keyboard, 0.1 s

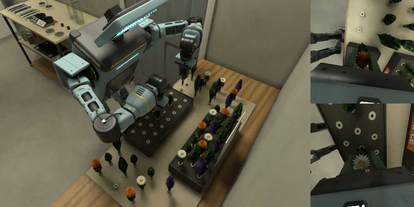R 2 868 717, 0 100 0, 80 0 -60, 51. L 163 817 961, 0 100 1, 79 0 -61, 33. Base. Camera 1014, -1 75 67, 100 1 0

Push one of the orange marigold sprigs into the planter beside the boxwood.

R> a2 r11 s2 L> a10 r2 s20 x3
